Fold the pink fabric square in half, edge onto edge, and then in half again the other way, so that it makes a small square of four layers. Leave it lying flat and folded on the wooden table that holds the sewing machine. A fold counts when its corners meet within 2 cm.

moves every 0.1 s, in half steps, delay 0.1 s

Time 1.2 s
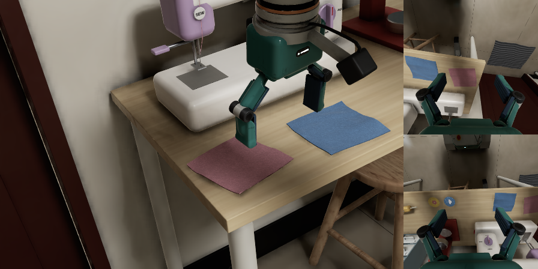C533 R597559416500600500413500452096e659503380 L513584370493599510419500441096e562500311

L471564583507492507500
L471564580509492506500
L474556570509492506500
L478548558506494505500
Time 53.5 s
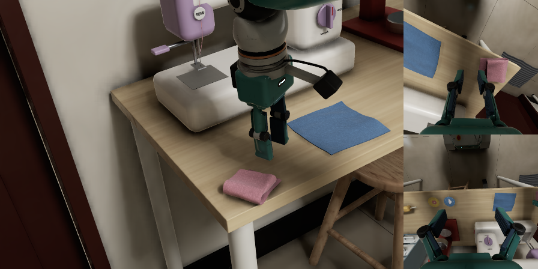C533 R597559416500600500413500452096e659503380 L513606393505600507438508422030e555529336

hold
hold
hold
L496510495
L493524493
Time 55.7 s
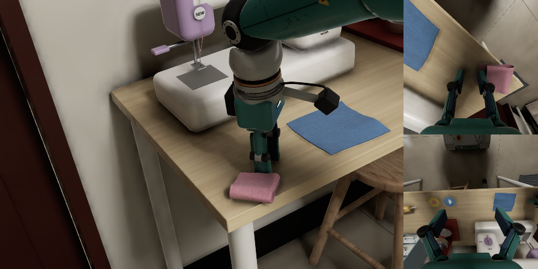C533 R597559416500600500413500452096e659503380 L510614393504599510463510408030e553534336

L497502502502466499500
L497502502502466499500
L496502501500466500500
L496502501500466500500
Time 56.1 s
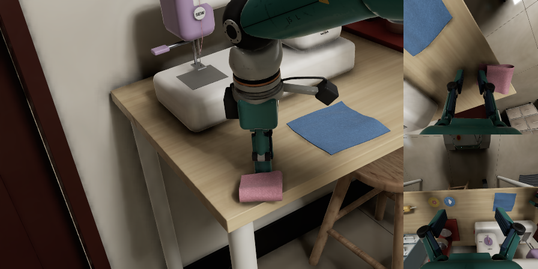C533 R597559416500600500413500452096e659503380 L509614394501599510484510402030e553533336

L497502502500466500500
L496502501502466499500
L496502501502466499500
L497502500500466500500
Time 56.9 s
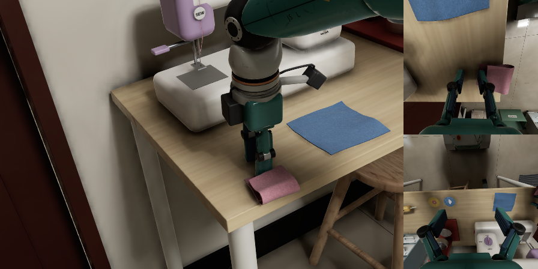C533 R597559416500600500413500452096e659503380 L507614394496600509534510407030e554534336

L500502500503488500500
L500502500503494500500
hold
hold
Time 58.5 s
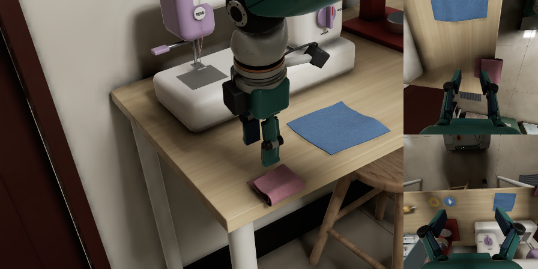C533 R597559416500600500413500452096e659503380 L509604390498598522543521412040e554521328

L511486477535504497500
L513488473536504502500
L513490471537504503500
L515492469536504506500
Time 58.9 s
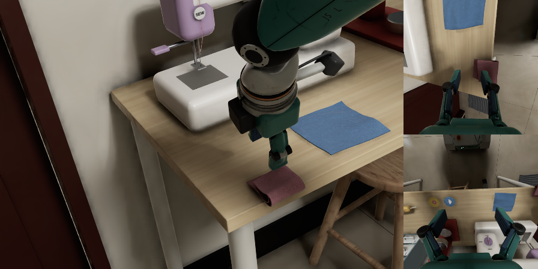C533 R597559416500600500413500452096e659503380 L511602385499589546540543419043e553512315

L515496469533504508500
L516498471529504509503
L515500472527502510500
L516504474527500510500
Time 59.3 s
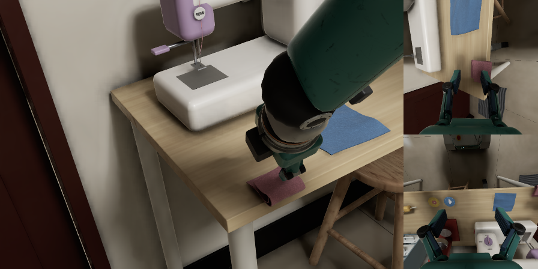C533 R597559416500600500413500452096e659503380 L514601378495576565536562430043e554507305

L516508474527500513500
L514510475529498516500
L511514477530494521500
L508518480529492523500
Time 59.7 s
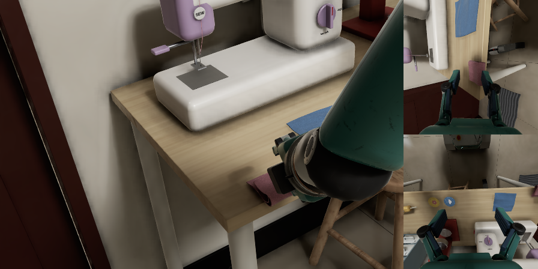C533 R597559416500600500413500452096e659503380 L518604373488560579529578445046e552508299

L506522484529488523500
L505524489529486523500
L504524495528486522500
L502522499525484521500
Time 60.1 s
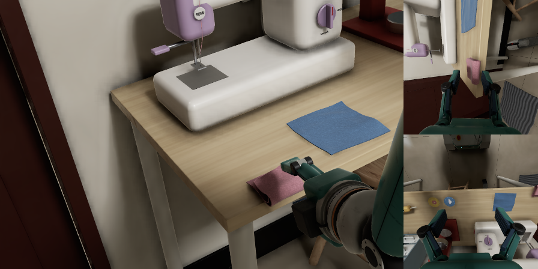C533 R597559416500600500413500452096e659503380 L519609370471539588519592466046e546516298

L500518503524482520500
L496514508520480518500
L497508510514482512500
L499502506507490507500
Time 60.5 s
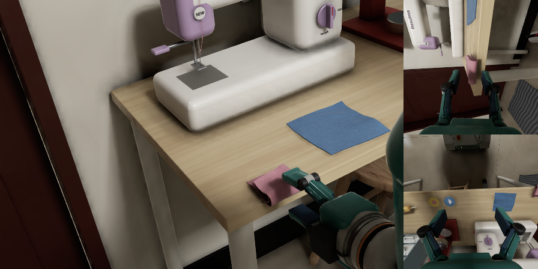C533 R597559416500600500413500452096e659503380 L519614371456520587509598482046e540531302

hold
hold
hold
L493502507500500500496
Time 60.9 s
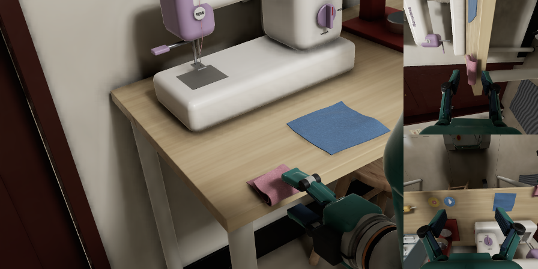C533 R597559416500600500413500452096e659503380 L519614371453517586508598485046e539534304

L488508514500500500494
L487508517
L492506516
L494502512
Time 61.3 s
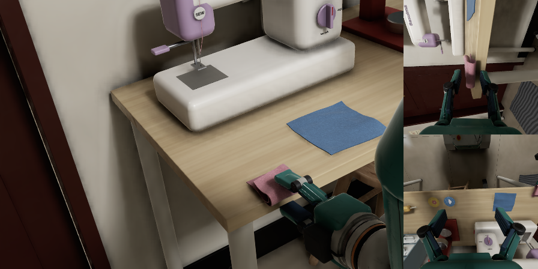C533 R597559416500600500413500452096e659503380 L516616374453517586508598485040e539536306

L497500507
L500498503
L500498500
hold
L500498497500500500492
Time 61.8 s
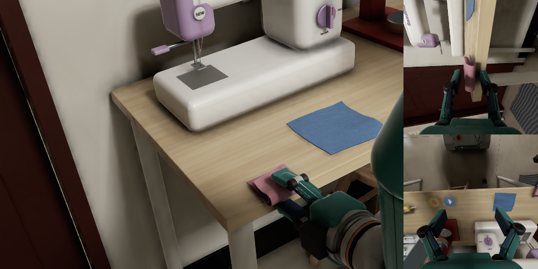C533 R597559416500600500413500452096e659503380 L515616376453517586508598485040e539536307

hold
hold
L500496500
L500496500500500500490
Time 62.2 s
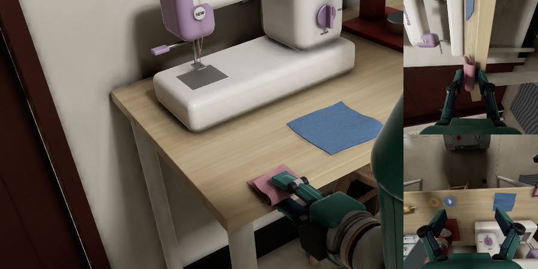C533 R597559416500600500413500452096e659503380 L515616375453517586508598485032e539536307

hold
hold
hold
L502498499502500499490
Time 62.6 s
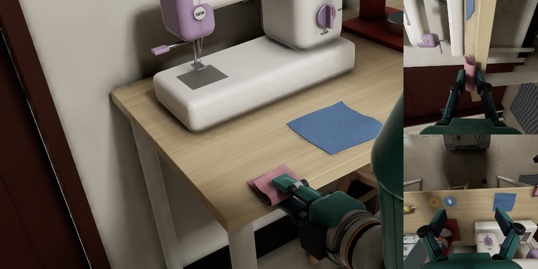C533 R597559416500600500413500452096e659503380 L515616376453517586508598484022e539536307

hold
L500498500500500500500
hold
hold
hold
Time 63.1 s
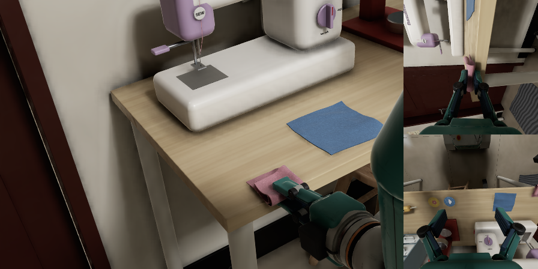C533 R597559416500600500413500452096e659503380 L515616376453517586508598485012e539537307

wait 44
L500496500500500500494
L500496500500500500494
L502496499500500500494
hold
hold
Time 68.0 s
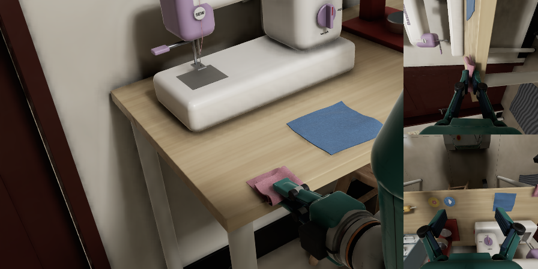C533 R597559416500600500413500452096e659503380 L515616376453518586508598485008e539536307

hold
hold
hold
hold
hold
L500498500
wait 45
L500486500
L500474500
L500466503494504502500
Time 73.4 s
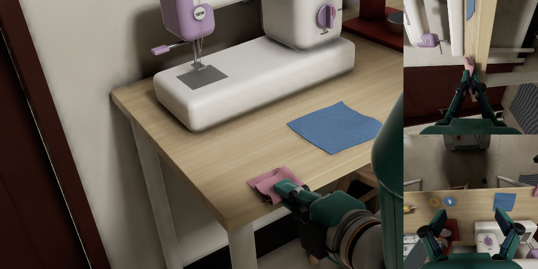C533 R597559416500600500413500452096e659503380 L515616376453518586508598485004e539536307

L499466506486510505500
L500466510479516505500
L501466512472520505500
L501466514465526506500
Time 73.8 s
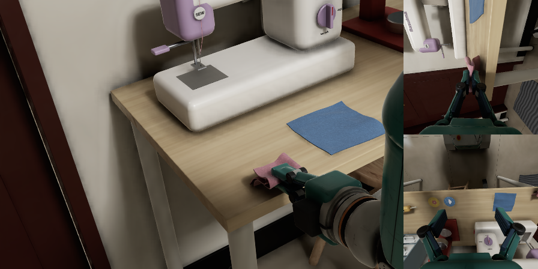C533 R597559416500600500413500452096e659503380 L515609377458524587505597475004e542526305

L501468514460532506500
L498472514459534508500
L497474512460534506500
L497478512465530506500
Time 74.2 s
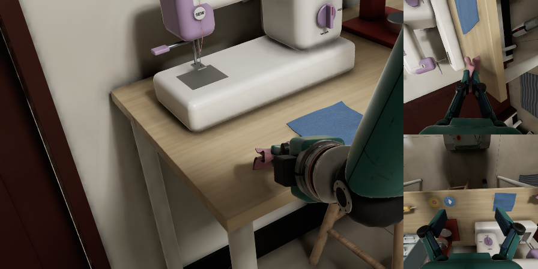C533 R597559416500600500413500452096e659503380 L515603381476547585492586450004e549512303

L498482511470526507500
L501486512472524505500
L500488510474522504500
L500490510474522504500
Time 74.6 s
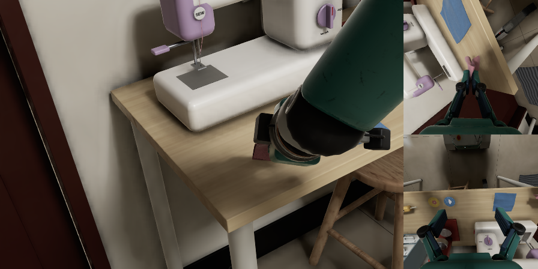C533 R597559416500600500413500452096e659503380 L515599383490565575476572434004e553507304

L501492512472522505500
L501492512470522507500
L501490512469524508500
L501492512464526508500
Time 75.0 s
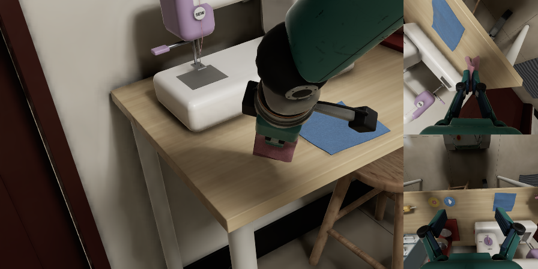C533 R597559416500600500413500452096e659503380 L514598386497577563464558427004e555507309

L501494512459528512500
L501494512457530512500
L500496510457530512500
L499500508461528511500
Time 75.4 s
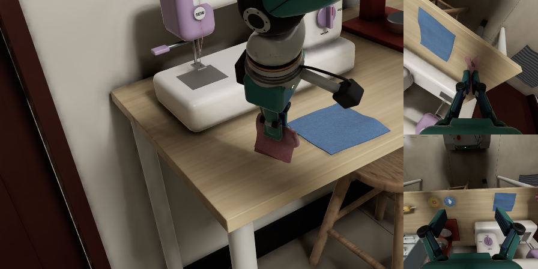C533 R597559416500600500413500452096e659503380 L514596389502593536443531424004e556511319

L500502507464526508500
L502506506469524505500
L502510506475520503500
L501512504482514503500
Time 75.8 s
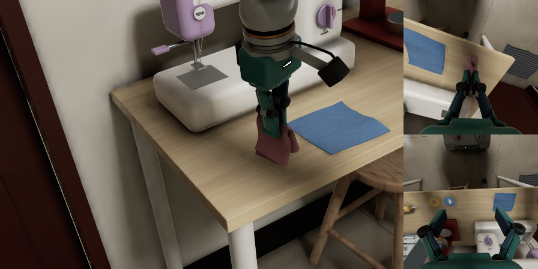C533 R597559416500600500413500452096e659503380 L514597391501600510427507432004e557520331

L501510502488510501500
L502506499494506502500
L502500499498502501500
hold
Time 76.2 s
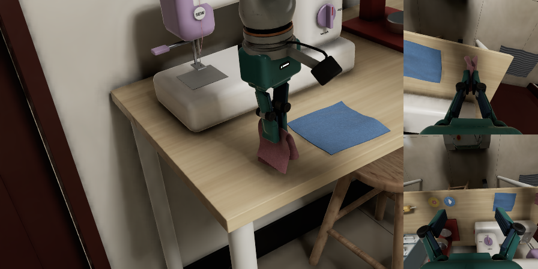C533 R597559416500600500413500452096e659503380 L514599392501600500422501437004e558526337

hold
hold
L499506498495500506500
L498512497491500511500
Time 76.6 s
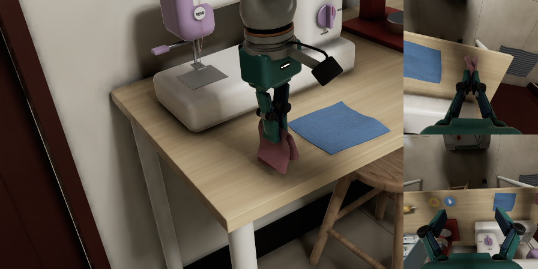C533 R597559416500600500413500452096e659503380 L514600392500600499422499437004e558526337

L501516502491500514500
L504512502492500513500
L508512504496500505500
L509510506502500499500
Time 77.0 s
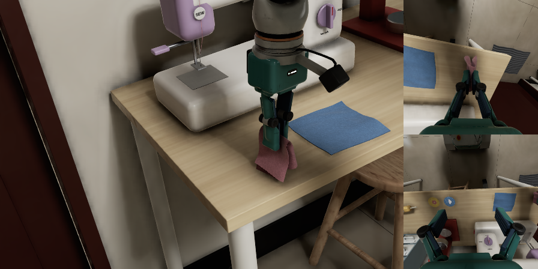C533 R597559416500600500413500452096e659503380 L514603392491599493422489438004e559526339

L510510507506500491500
L509508506509500486500
L507504503514500482500
L504500502518500480500
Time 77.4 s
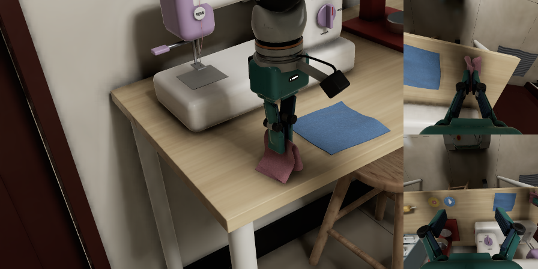C533 R597559416500600500413500452096e659503380 L516606394498600498422497437004e558528339

L502500499519500479500
L499500498518500480500
L498498497511500487500
hold
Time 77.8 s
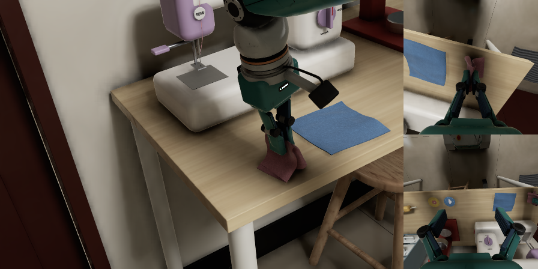C533 R597559416500600500413500452096e659503380 L516607394513599511423516438004e555530335

hold
L499502498504500495500
L498506497506500491500
L495508494505500494500
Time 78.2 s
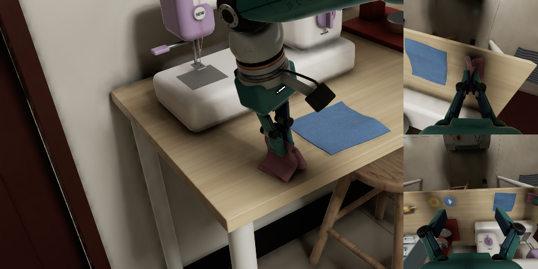C533 R597559416500600500413500452096e659503380 L516607394516598513424520439004e554531335

L495506494502500499500
L495504494495500506500
L494504495491500511500
L496504498487500517500
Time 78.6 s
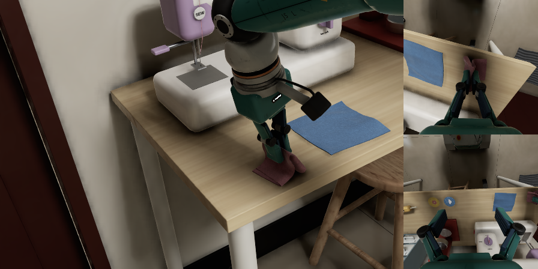C533 R597559416500600500413500452096e659503380 L515609392515598512423519439004e553532334

L498504497486500518500
L500504497487500517500
L500504497489500515500
hold
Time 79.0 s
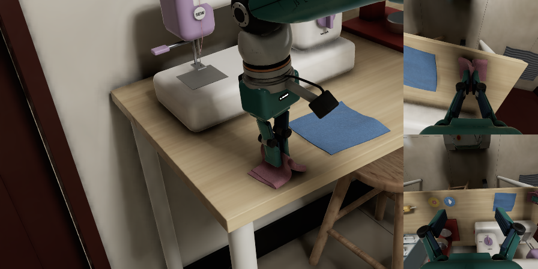C533 R597559416500600500413500452096e659503380 L514611392503600502422504437004e555531337

L500498500
hold
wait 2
L502498499498500501510
L502500499498500501522
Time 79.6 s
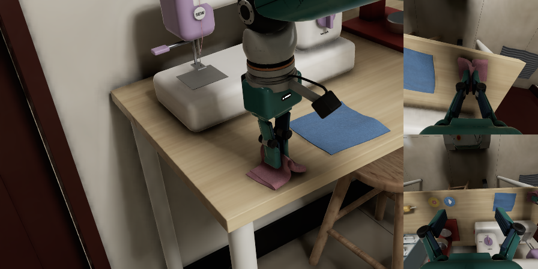C533 R597559416500600500413500452096e659503380 L514611392501600500422501437004e556531338

L499504498
L496506495
L495508494
L496510495
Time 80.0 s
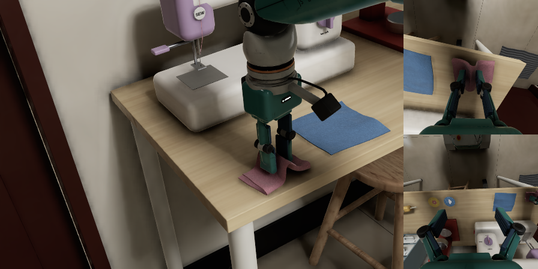C533 R597559416500600500413500452096e659503380 L514612392500600499422500437026e556531338

L498510497
L499508498
L500506500
L502506499500500500507
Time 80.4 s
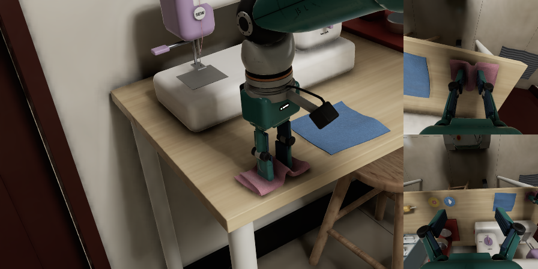C533 R597559416500600500413500452096e659503380 L513615391500600500422500437026e555533338

hold
hold
hold
L500506497500500500508
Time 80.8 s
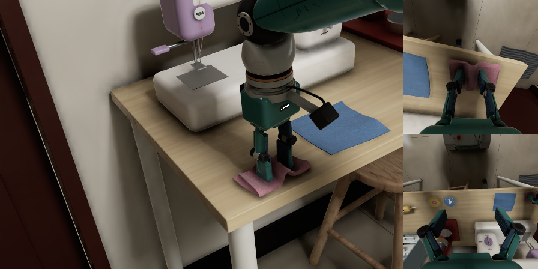C533 R597559416500600500413500452096e659503380 L513615391500600500422500437032e555533338

hold
hold
hold
L502506499499500498508
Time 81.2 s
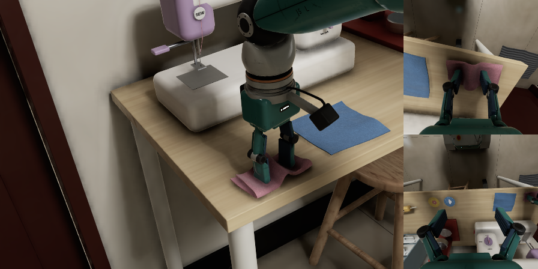C533 R597559416500600500413500452096e659503380 L513615391500600500422500437041e555533338

hold
hold
hold
L502506499500500500507
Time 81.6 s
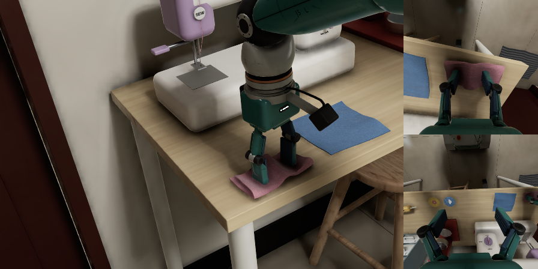C533 R597559416500600500413500452096e659503380 L513615391500600500422500437049e555533338

hold
L500506497500500500510
L500506497
L502506499500500500510
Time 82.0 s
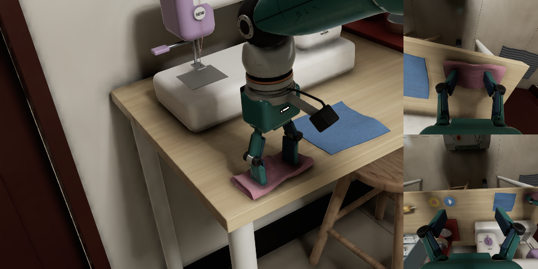C533 R597559416500600500413500452096e659503380 L513616391500600500422500437062e555533338

L502506499
L502506499499500498509
hold
L500506500
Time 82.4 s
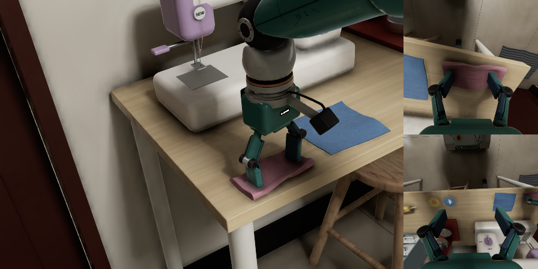C533 R597559416500600500413500452096e659503380 L513617391500600500422500437078e555534338

hold
L500506497
hold
hold
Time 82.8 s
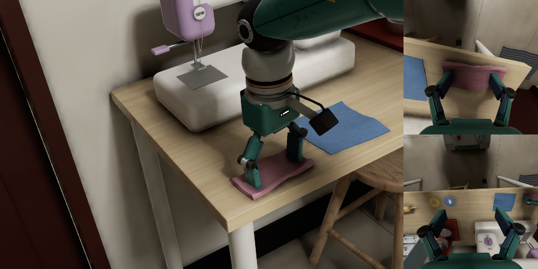C533 R597559416500600500413500452096e659503380 L513617391500600500422500437080e555534338

hold
L502500499
L502492499500500500493
L500482500
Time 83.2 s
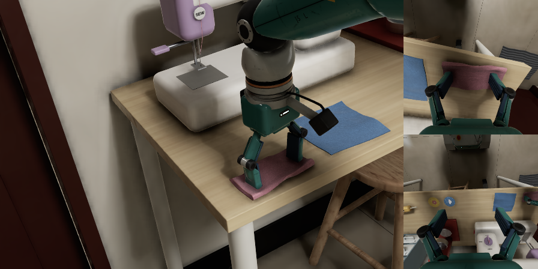C533 R597559416500600500413500452096e659503380 L513617391500600500422500437080e555534338

L496468501500500500490
L494458505500500500490
L490456507500500500470
L490462507
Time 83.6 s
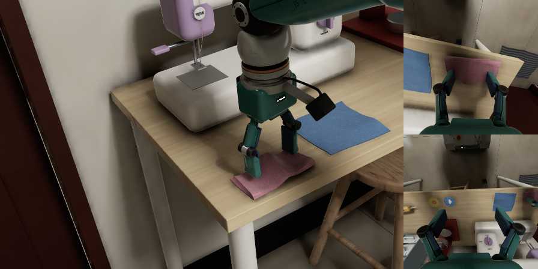C533 R597559416500600500413500452096e659503380 L512610392500600500422500437063e555533338

L493468507500500500472
L495476506
L497484502
hold
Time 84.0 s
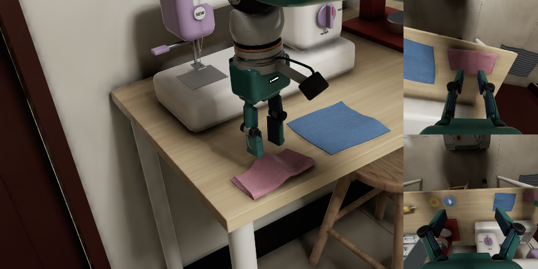C533 R597559416500600500413500452096e659503380 L510605394500600500422500437031e556534340

hold
hold
L504506492500502500500
L510516483
L512524479500504500500
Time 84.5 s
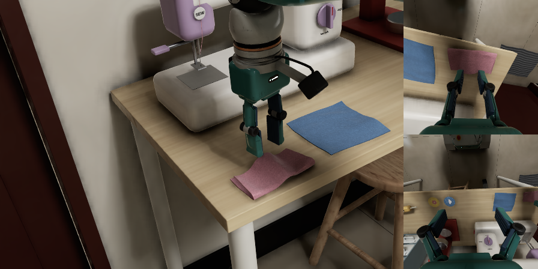C533 R597559416500600500413500452096e659503380 L510605394500600500422500438030e556533339

L510526480
L508530484500504500500
L506528488
L504524495
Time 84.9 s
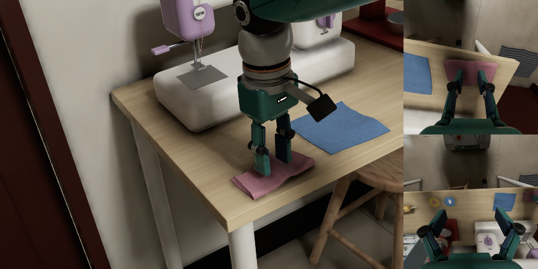C533 R597559416500600500413500452096e659503380 L513611389500600499420500440030e555530336

L502518499
L500508500
L502508499
L502508499500500500490
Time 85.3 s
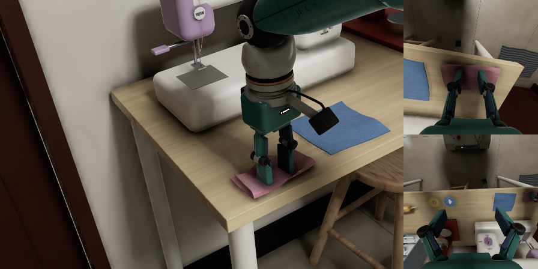C533 R597559416500600500413500452096e659503380 L513615389500600500420500440031e555531336

L502508499500500500490
hold
hold
L500508497499500498490
